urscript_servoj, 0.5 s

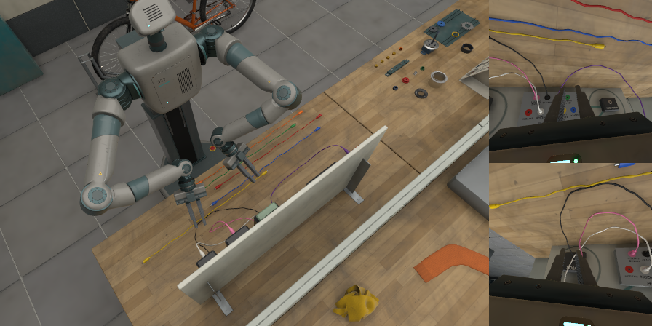R joints 85 42 -115 130 -153 91 -61, 597 -249 984, 66 -23 -71, 33 94 0, 26. L joints 91 11 -124 124 -140 96 -38, 564 77 965, 67 22 -71, -31 95 -1, 26. Torso joints 818. Base. Camera 1095 -351 2341, -39 28 -88, 62 79 -3
servoj([1.4847, 0.7318, -2.0073, 2.2708, -2.6676, 1.5911, -1.0734]) # right
rq_move(204) # right
servoj([1.5819, 0.1927, -2.1716, 2.1620, -2.4462, 1.6783, -0.6582]) # left
rq_move(204) # left
set_torso([0.818])
set_base([0.000, 0.000, 0.0000])

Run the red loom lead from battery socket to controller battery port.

servoj([1.4344, 0.3911, -1.9834, 2.1810, -2.3851, 1.9327, -0.6015]) # right
servoj([1.5439, 0.4121, -2.2157, 2.2823, -2.4065, 1.8131, -0.4471]) # left
set_torso([0.819])
